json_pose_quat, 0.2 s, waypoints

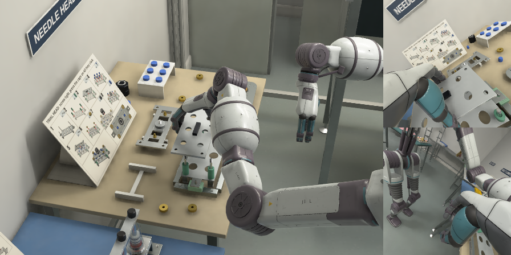R 417 -251 180, 2 0 -100, -18 98 -1, 36, tips 21 30 153, 34 86 154, 9 86 154. L 764 -151 147, -1 1 -100, -98 -21 1, 112, tips 22 9 153, 30 -124 155, 6 -122 155. Base. Camera 107 1132 1349, 36 -68 -64, -89 -45 -3
{"right": {"position": [0.417, -0.251, 0.180], "rotation": [0.011, -0.090, 0.996, -0.002], "gripper": 0.036, "thumb": [0.021, 0.030, 0.153], "index": [0.034, 0.086, 0.154], "middle": [0.009, 0.086, 0.154]}, "left": {"position": [0.764, -0.151, 0.147], "rotation": [0.001, -0.778, 0.628, 0.008], "gripper": 0.112, "thumb": [0.022, 0.009, 0.153], "index": [0.030, -0.124, 0.155], "middle": [0.006, -0.122, 0.155]}, "base": [0.000, 0.000, 0.000]}

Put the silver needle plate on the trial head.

{"right": {"position": [0.416, -0.250, 0.181]}, "left": {"position": [0.742, -0.154, 0.146], "rotation": [-0.001, -0.776, 0.630, 0.019], "gripper": 0.097, "thumb": [0.022, -0.017, 0.156], "index": [0.030, -0.105, 0.158], "middle": [0.006, -0.117, 0.155]}}
